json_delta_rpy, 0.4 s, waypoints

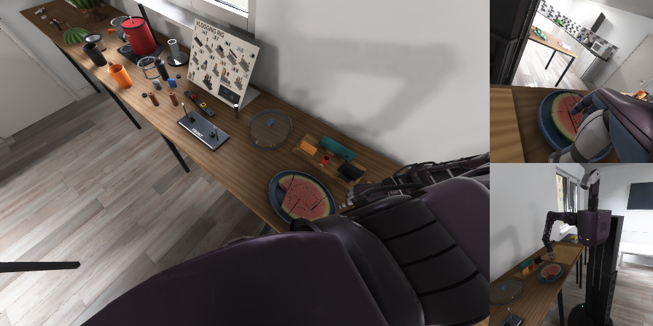R 143 -414 100, -10 24 -97, 34 92 20, 41, tips 13 2 105, 13 76 106, 5 36 62, -8 34 55, -18 33 50. Base. Head -19 61. Camera 111 -25 693, 46 -15 -88, -33 -95 0

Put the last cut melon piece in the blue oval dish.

{"arm": {"position": {"x": -27.1, "y": -55.5, "z": -0.8}, "rotation": {"roll": -10.4, "pitch": -10.2, "yaw": 25.2}, "grip": 0.52, "thumb": {"thumb_x": 0.0, "thumb_y": -0.1, "thumb_z": -0.1}, "index": {"index_x": 0.0, "index_y": -0.2, "index_z": 0.0}, "middle": {"middle_x": 0.0, "middle_y": 0.4, "middle_z": 0.1}, "ring": {"ring_x": 0.0, "ring_y": -0.3, "ring_z": 0.0}, "little": {"little_x": -0.2, "little_y": 0.0, "little_z": 0.0}}, "base": {"forward": -0.3, "left": -0.5, "turn_left": 0.0}, "head": {"pan": 0.0, "tilt": -0.1}}
